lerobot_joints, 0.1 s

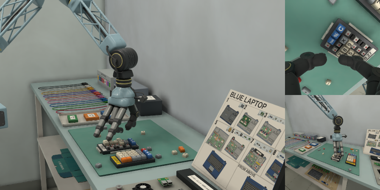R joints -6 41 -50 114 43 46 91, 557 -320 64, -1 0 -100, -94 -34 1, 22, tips 0 -24 158, 30 125 157, 0 22 160, -30 124 157. Torso joints 438. Camera -206 -1581 561, 54 81 -24, 83 -56 -1
{"j1.pos": -5.6, "j2.pos": 40.7, "j3.pos": -49.7, "j4.pos": 113.9, "j5.pos": 43.1, "j6.pos": 46.3, "j7.pos": 90.9, "grip.pos": 15, "thumb_x.pos": 0.0, "thumb_y.pos": -23.8, "thumb_z.pos": 158.0, "index_x.pos": 30.3, "index_y.pos": 124.6, "index_z.pos": 157.1, "middle_x.pos": 0.0, "middle_y.pos": 21.9, "middle_z.pos": 160.5, "ring_x.pos": -30.3, "ring_y.pos": 124.3, "ring_z.pos": 157.3, "t1.pos": 437.8}

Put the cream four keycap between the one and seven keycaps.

{"j1.pos": -3.0, "j2.pos": 39.3, "j3.pos": -43.7, "j4.pos": 111.4, "j5.pos": 38.0, "j6.pos": 45.4, "j7.pos": 70.7, "grip.pos": 15, "thumb_x.pos": 0.0, "thumb_y.pos": -24.5, "thumb_z.pos": 157.9, "index_x.pos": 30.3, "index_y.pos": 123.9, "index_z.pos": 157.4, "middle_x.pos": 0.0, "middle_y.pos": 21.7, "middle_z.pos": 160.6, "ring_x.pos": -30.3, "ring_y.pos": 124.2, "ring_z.pos": 157.4, "t1.pos": 438.1}
